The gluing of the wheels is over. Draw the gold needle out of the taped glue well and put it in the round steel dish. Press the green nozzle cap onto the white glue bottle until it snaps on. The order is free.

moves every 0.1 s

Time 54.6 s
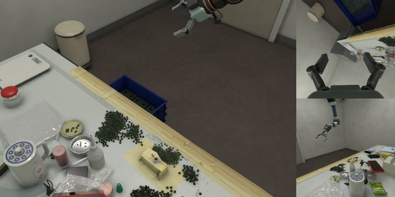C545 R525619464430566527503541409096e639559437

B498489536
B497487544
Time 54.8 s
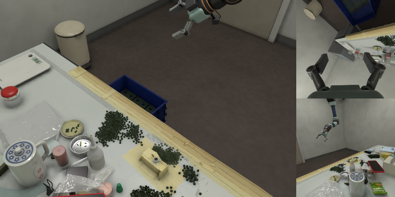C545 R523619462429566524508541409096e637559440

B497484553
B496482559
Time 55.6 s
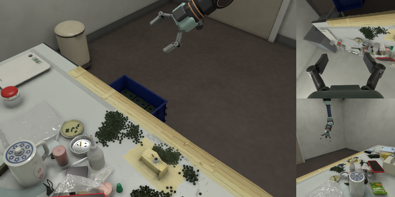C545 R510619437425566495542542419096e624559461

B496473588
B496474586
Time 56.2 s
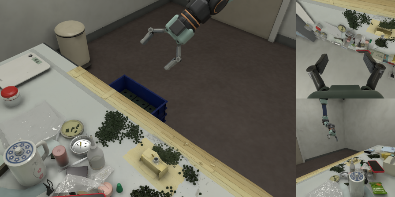C545 R506619411432566469568542439096e604559474

B496478574
B497480566
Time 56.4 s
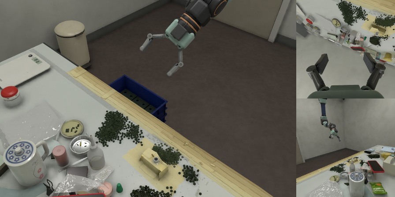C545 R507619403435566461574542447096e598559476

B497482559
B497484553
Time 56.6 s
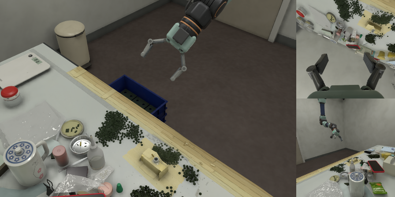C545 R508619397439566456578542454096e592559478

B497487545
B497489537
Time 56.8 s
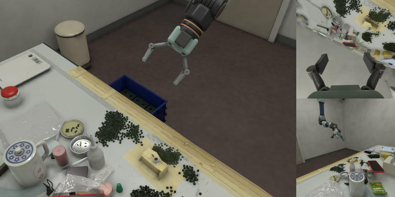C545 R510619392442566452581542460096e588559479

B498492528
B499494519
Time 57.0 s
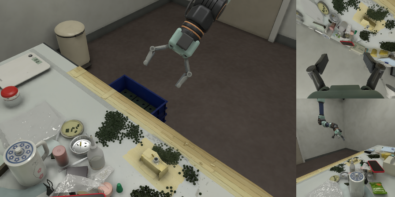C545 R511619389445566449583542463096e585559479

B500497510
hold
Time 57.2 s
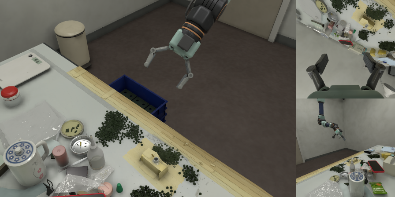C545 R511619388446566448584541465096e584559479

hold
hold
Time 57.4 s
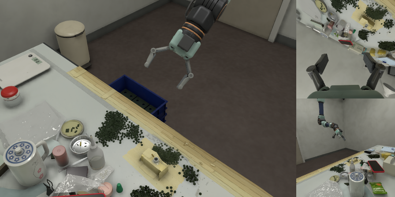C545 R512619388446566448584541465096e584559479

hold
R500502500
R500506500e500506500
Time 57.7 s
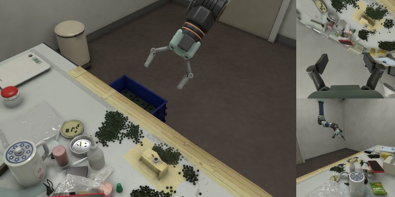C545 R512619388446566448584541465096e584559479

R500511500e500512500
R500516500e500518500
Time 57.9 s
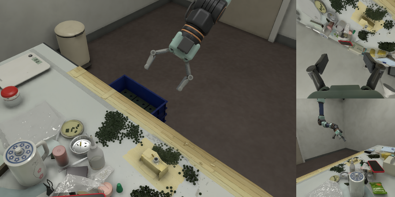C545 R512622388446566448584541465096e584561479

R500521500e500520500
R500526500e499522499
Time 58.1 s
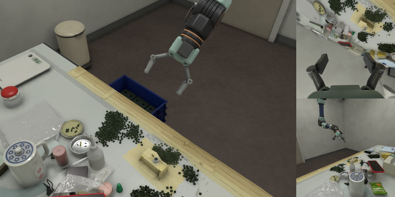C545 R512626388446566448584541465096e584565479

R500527500e499523499
R500524500e500522500
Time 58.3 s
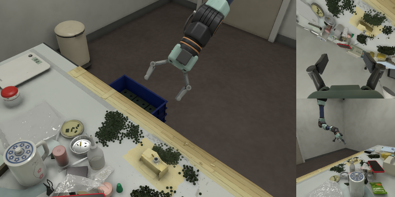C545 R512632388446566448584541465096e584570479

R500522500e500522500
R500522500e500522500
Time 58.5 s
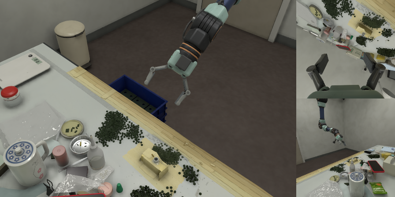C545 R512636388446566448584541465096e584574479

R500521500e500522500
R500521500e500522500
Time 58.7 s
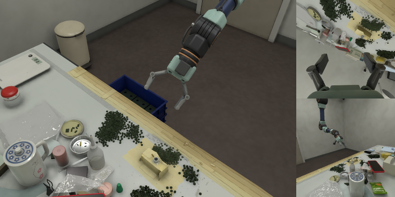C545 R511641388446566448584541465096e584579479

R500522500e500522500
R500523500e500522500
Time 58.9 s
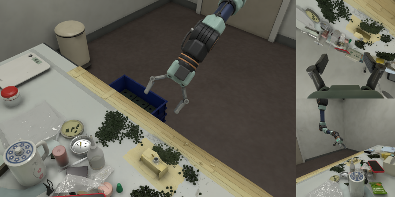C545 R511645388446566448584541465096e584583479

R500521500e500522500
R500521500e500521501
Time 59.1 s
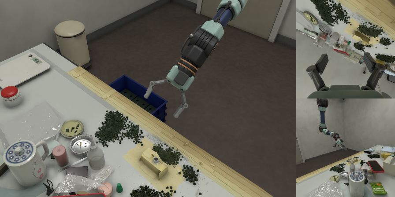C545 R511650388446566448584541465096e584588479

R500521500e500522500
R500522500e500522500
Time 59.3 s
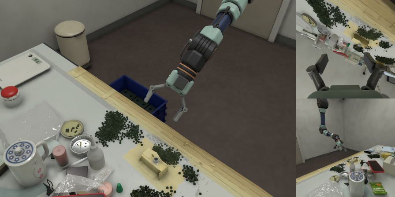C545 R511654388446566448584541465096e584592479

R500522500e500522500
R500522500e500522500
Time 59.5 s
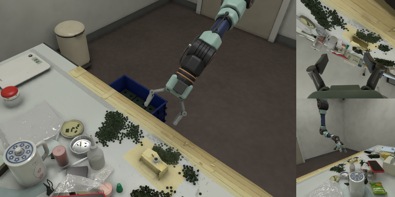C545 R511659388446566448584541465096e584597479

R500521500e500521500
R500520500e500521501
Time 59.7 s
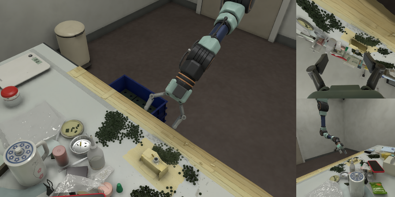C545 R511663388446566448584541465096e584601479

R501519500e501521501
R500514500e501520502
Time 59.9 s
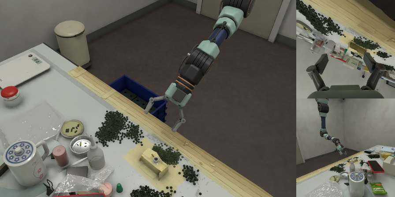C545 R512667388446566448584541465096e584606479

R500508500e501513501
hold
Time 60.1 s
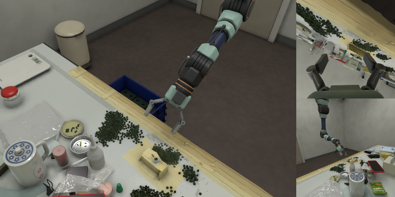C545 R512669388446566448584541465096e584609479

hold
R497498499503496502460
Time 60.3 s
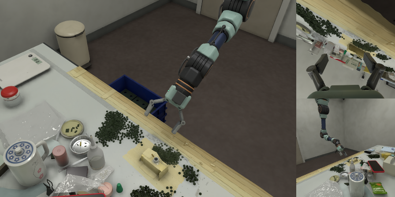C545 R512669388446566448584541465096e584609479

R494496497506491504460
R491494494508487505460
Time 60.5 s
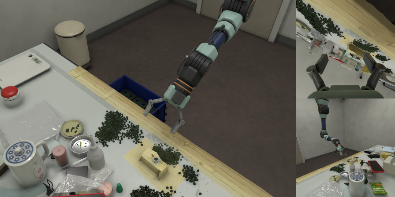C545 R510668388447567448585545471096e584609478

R491493492510486505500
R491493490511485506500
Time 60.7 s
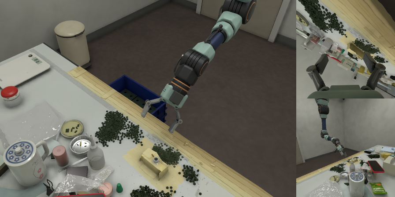C545 R509667386450568447585550483095e584610476

R491495489511485506500
R491496489510485506460
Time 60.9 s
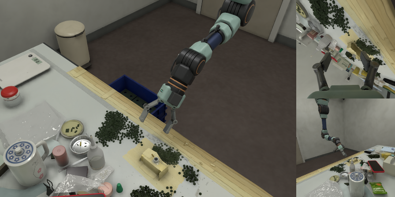C545 R507665384452570447584555497076e582610473

R491496488510485506460
R491496487511485506470
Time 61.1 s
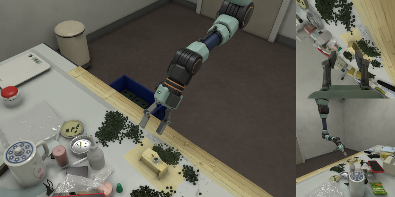C545 R505665381455572447581558510047e580611470

R492497488511485506500
R492497488510485506500
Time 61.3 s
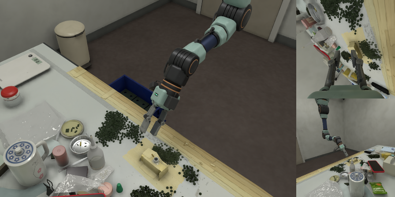C545 R503664379457574448577560523032e577612467

R492496487510485506500
R492497487510485506500
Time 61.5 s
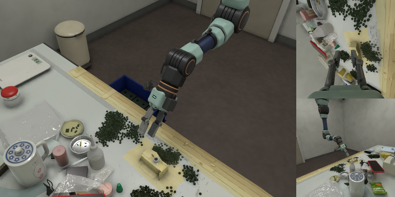C545 R502663376459576449571562535032e575612464

R493497487511485506500
R493498488511485506500
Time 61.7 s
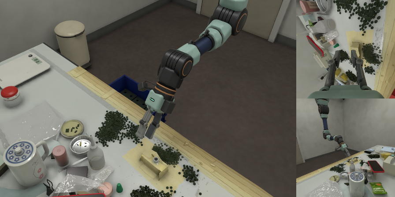C545 R500663374461578451563561547032e572612461

R492497486511484506500
R492498487510485506500
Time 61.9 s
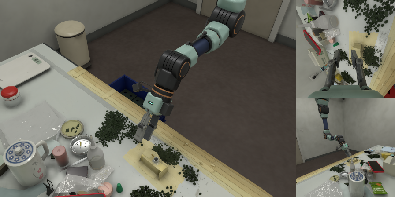C545 R499662371463580452555560558032e569612457

R493498487510485506500
R493499487511485506500
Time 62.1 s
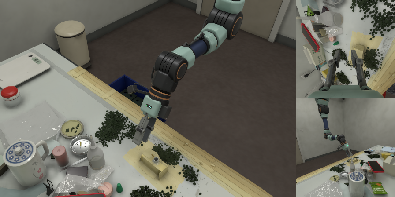C545 R497662368465582454545558568032e566612454

R492498487511485506500
R492499487510485506500
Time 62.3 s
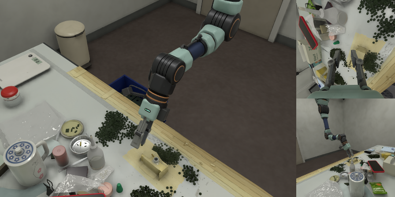C545 R495662365466583457535554577032e563612450

R494499487511485506500
R494499486511485506500
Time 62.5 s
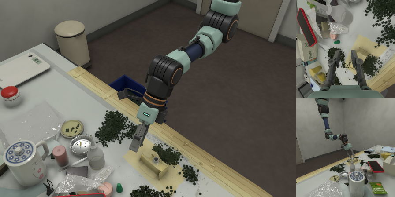C545 R494662363467585460524549584032e561611446

R493499486511485506500
R493500487510485506500
